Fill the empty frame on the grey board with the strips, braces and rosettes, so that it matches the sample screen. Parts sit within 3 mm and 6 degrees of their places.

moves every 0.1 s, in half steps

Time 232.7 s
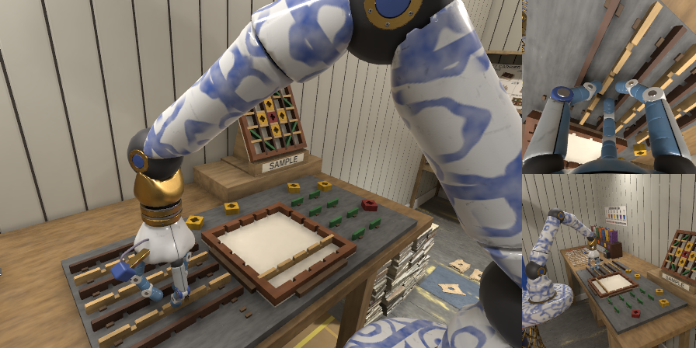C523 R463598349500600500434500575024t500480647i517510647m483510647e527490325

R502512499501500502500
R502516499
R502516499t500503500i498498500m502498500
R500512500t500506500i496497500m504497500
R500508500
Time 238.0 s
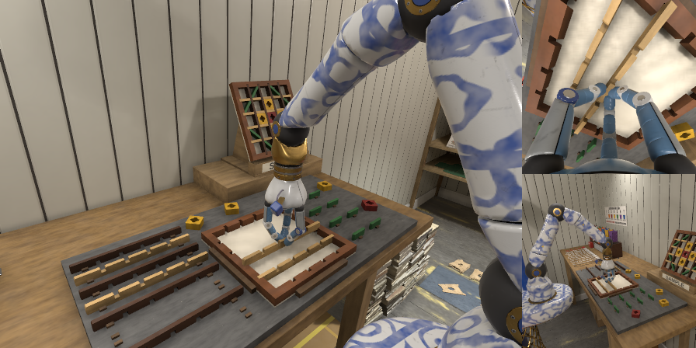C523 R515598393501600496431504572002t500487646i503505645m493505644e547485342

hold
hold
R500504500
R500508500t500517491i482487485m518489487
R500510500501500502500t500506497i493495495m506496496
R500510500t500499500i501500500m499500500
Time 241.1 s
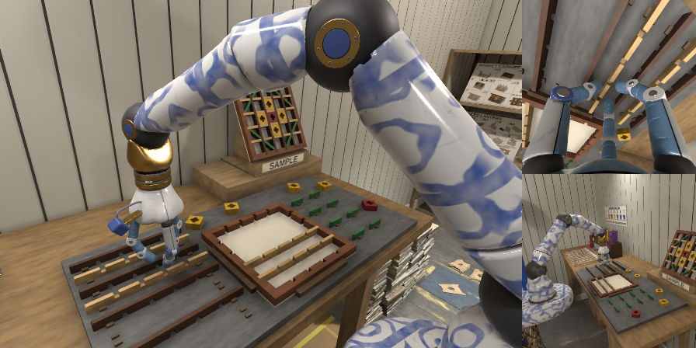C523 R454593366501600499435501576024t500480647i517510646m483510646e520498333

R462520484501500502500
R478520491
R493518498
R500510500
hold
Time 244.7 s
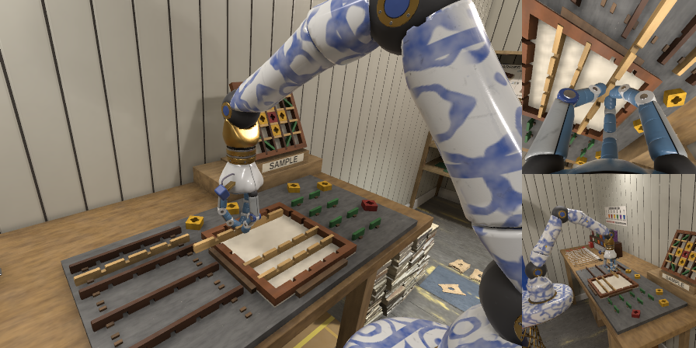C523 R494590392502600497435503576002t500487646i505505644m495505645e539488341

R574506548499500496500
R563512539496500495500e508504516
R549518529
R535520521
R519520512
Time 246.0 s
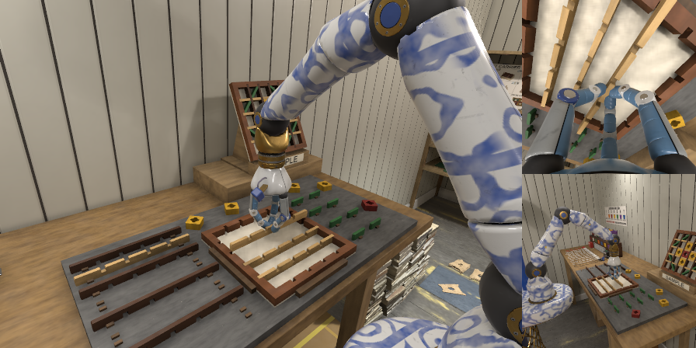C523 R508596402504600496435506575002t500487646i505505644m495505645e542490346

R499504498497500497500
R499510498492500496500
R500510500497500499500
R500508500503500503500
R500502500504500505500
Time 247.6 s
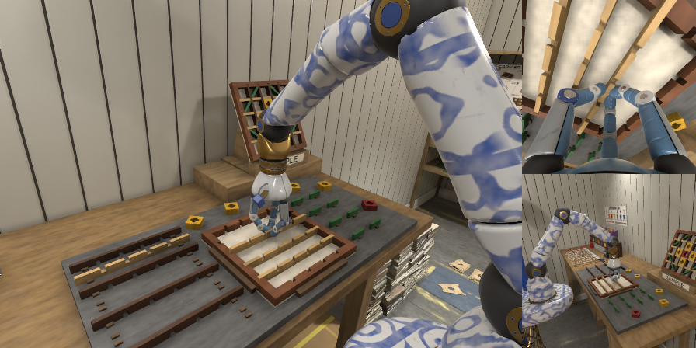C523 R508599402502600498434503575002t500487646i505505644m495505645e542490347

R500508500t500517490i482488486m518488486
R500510500t500506497i494496496m507496496
R500510500t500499500i501500500m499500500
R500510500t500499500i501501500m499501500
R500510500t500501500i499500500m500500499
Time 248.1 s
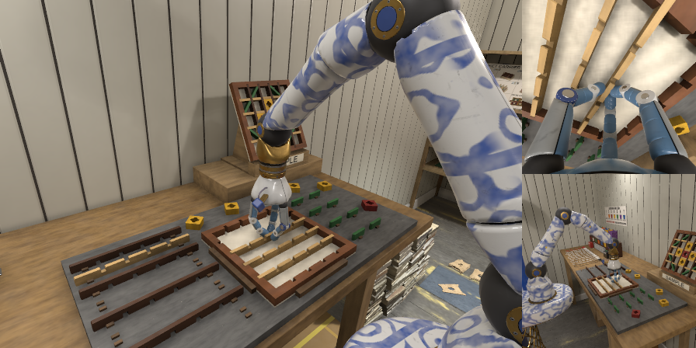C523 R508601402502600498434503575007t500485647i507506645m493507645e541491348

Rt500500499i500500499m500500499
Rt500497499i503501499m498501499
Rt500493499i508503500m492503500
Rt500492500i509503502m491503502
Rt500497500
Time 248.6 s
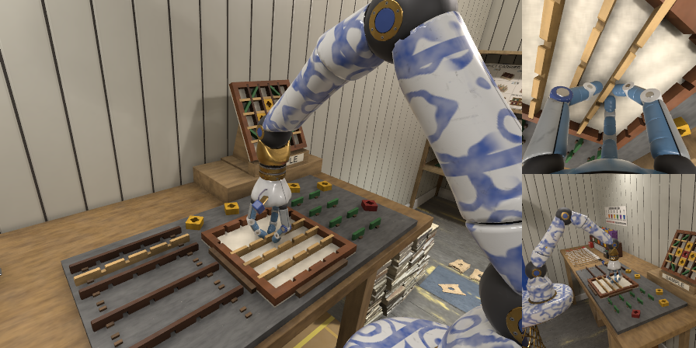C523 R508602402502600498434503575018t500479646i513509645m487509645e541491348

R500496500t500501501i504501502
R500484500
R497470499i502500500m499500500
R483462493i501500500m499500500
R464464489
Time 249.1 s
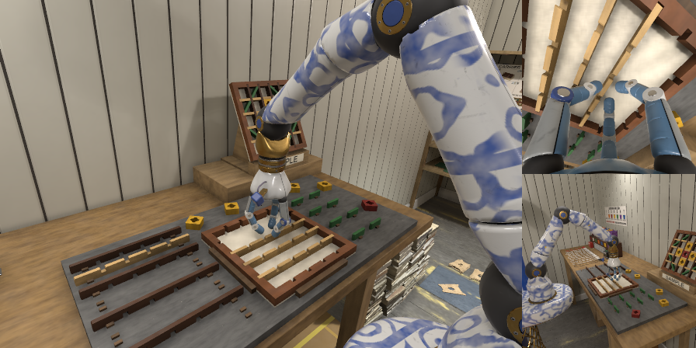C523 R506596401501600498435503576023t500480647i517510646m483510647e542489346

R441470483
R422478479
R406486474
R399492472503500501500
R396498471503500503500
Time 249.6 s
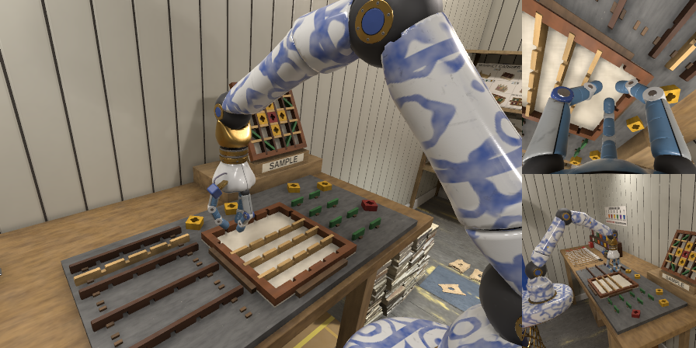C523 R484591395502600498435502576023t500480647i517510646m483510647e534492343

R397500469503500503500
R396500469
R396502471
R397504473
R403504473
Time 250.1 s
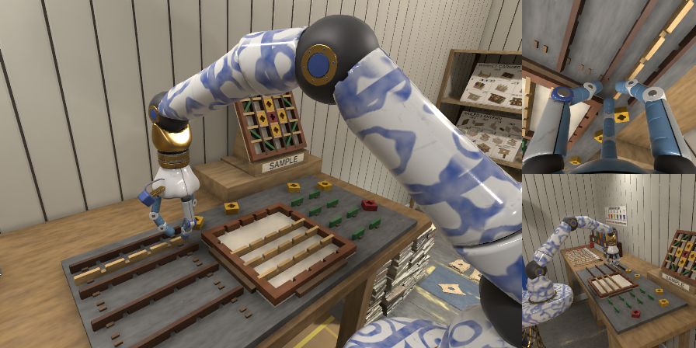C523 R456591386501600500435501576023t500480647i517510646m483510647e519504342

R412508474
R425512480
R441518485
R458522489
R477520495
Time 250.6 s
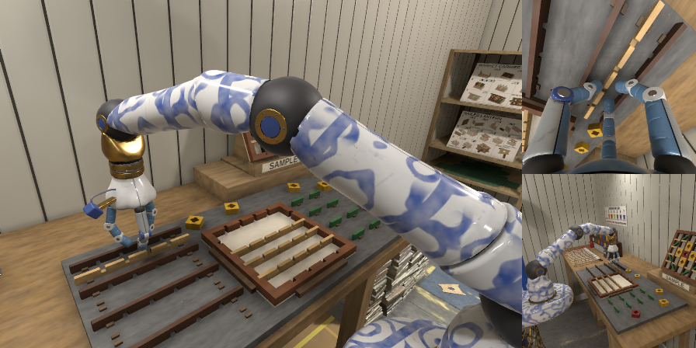C523 R438594381501600500435501576023t500480647i517510646m483510647e507521342

R490518497
hold
R500502500
hold
hold
hold
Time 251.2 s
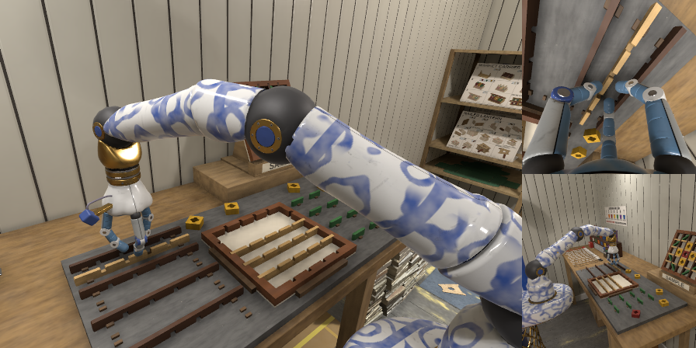C523 R436597380500600500435500576023t500480647i517510646m483510647e506522342

R503506501503500501500
R503514501
R503516501
R503518501t500503500i498499500m502498500
R500514500t500506500i496498500m504497500
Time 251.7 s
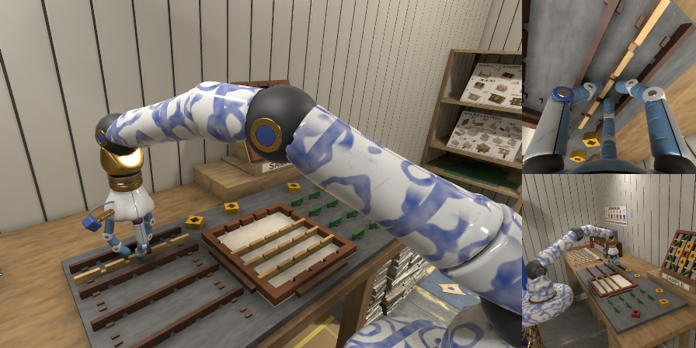C523 R436601381500600501435499576023t500481647i517510646m483510647e506522342

R500510500
Rt500506500i496498500m505498500
Rt500506500i496498500m505498500
Rt500501499i496497500m505497500
Ri496497500m505496500
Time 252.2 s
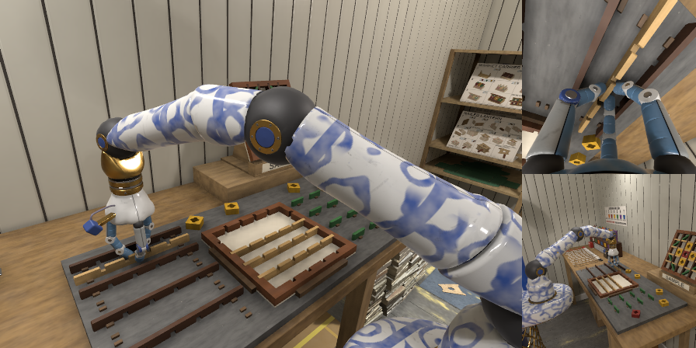C523 R436602381500600501435499576012t500486648i512508647m489508647e506522342

Ri495496499m506496499
Rt500501499i495496499m501498499
Ri495496500
R500496500i499499499m502498499
R500482500t500510495i490493493m513492492
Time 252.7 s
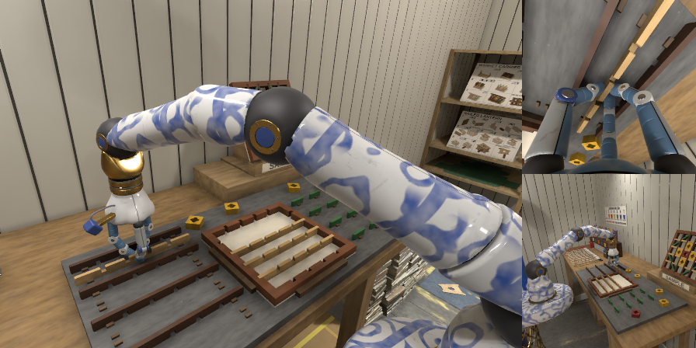C523 R436602381500600501435499576007t500484647i507505648m491506647e506522342

R502468499t500519490i480487484m523486484
R510458503t500525485i473484477m528483477
R520456508t500524486
R538462518
R561472527497500499500i475485478
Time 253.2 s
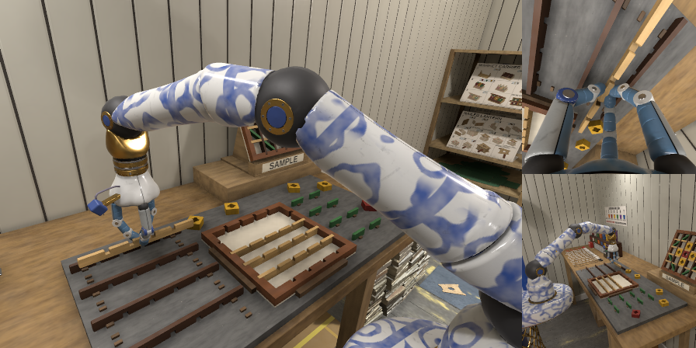C523 R441592383500600501435499576002t500486646i506504646m496504645e510515342

R581480537
R593486541497500497500
R598490543
R598496543499500496500
R600498543499500496500
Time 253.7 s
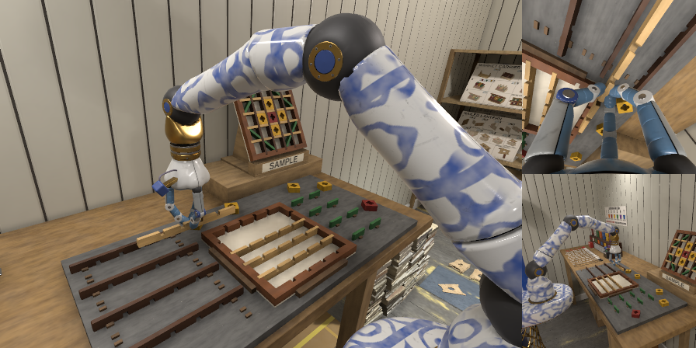C523 R465589394501600499434501576002t500486646i506504645m496504645e524501345

R598500543497500497500
R596502544
R593504541e533482509
R586506537499500496500
R570510530496500495500
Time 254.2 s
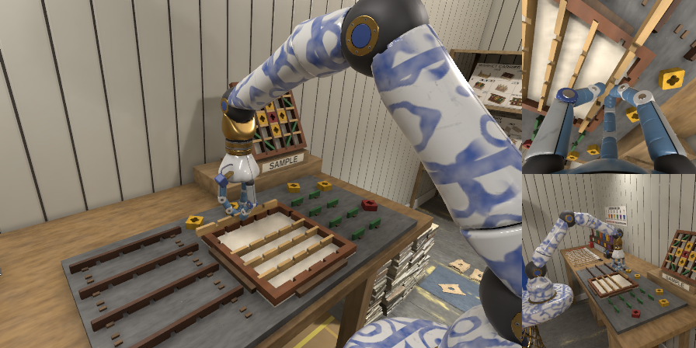C523 R491590406502600498434504575002t500486646i506504645m496504645e535495349

R554516525
R538520518
R522520509
R507518502
R503510501
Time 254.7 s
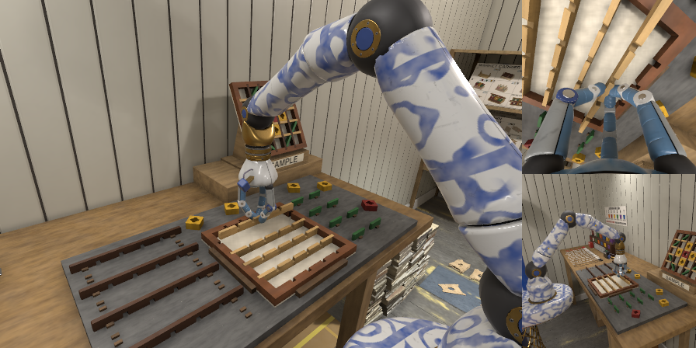C523 R500595410504600496434505575002t500486646i506504645m496504645e537495352

hold
hold
hold
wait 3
R498506501501502497500
R498512501503506497500
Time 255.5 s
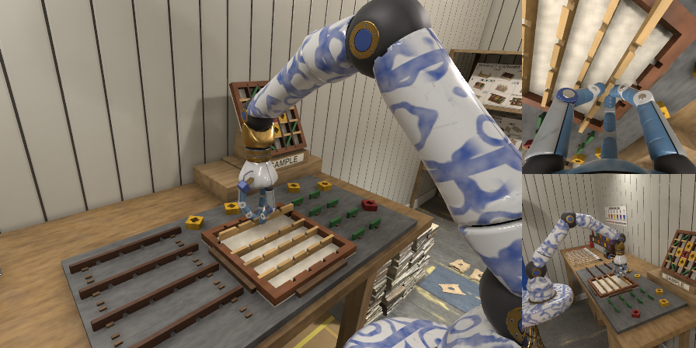C523 R501596410505600497435506576002t500486646i506504645m496504645e537496352

R500510500
R500506500
R499504503
hold
R497502503
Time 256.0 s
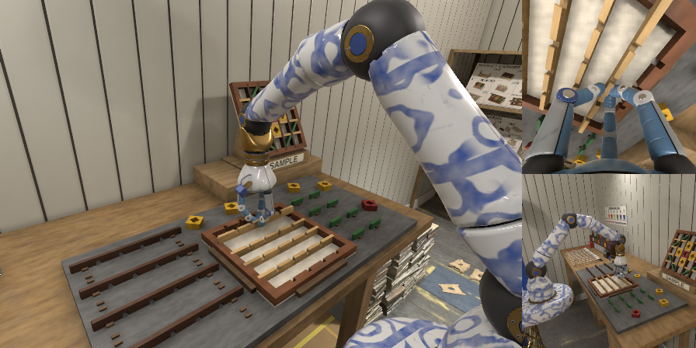C523 R500598411505600497437505577002t500486646i506504645m496504645e536497352

R497502503
R499502503503500501500
R502502499505500502500
R502502499505500502500
R502502499503500503500
